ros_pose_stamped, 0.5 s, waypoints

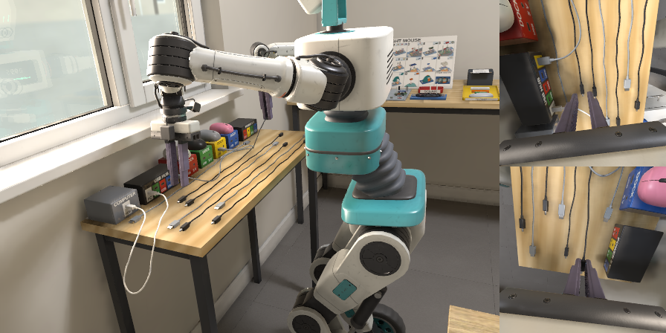R 424 -397 83, -1 -12 -99, 100 -5 0, 10. L 454 227 62, 0 12 -99, -100 5 0, 22. Base. Camera -148 1071 471, 39 -85 -36, -92 -38 -9
right_pose: {position: {x: 0.4238, y: -0.3974, z: 0.0833}, orientation: {x: 0.724, y: 0.687, z: -0.046, w: 0.042}}
right_gripper: {position: 0.0098}
left_pose: {position: {x: 0.4542, y: 0.2274, z: 0.0615}, orientation: {x: -0.688, y: 0.723, z: 0.043, w: 0.044}}
left_gripper: {position: 0.0217}
base: {forward: 0.0000, left: 0.0000, turn_left: 0.000}

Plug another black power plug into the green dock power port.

right_pose: {position: {x: 0.4239, y: -0.3971, z: 0.0833}, orientation: {x: 0.724, y: 0.687, z: -0.045, w: 0.042}}
right_gripper: {position: 0.0000}
left_pose: {position: {x: 0.4550, y: 0.2225, z: 0.0147}, orientation: {x: -0.680, y: 0.731, z: 0.040, w: 0.046}}
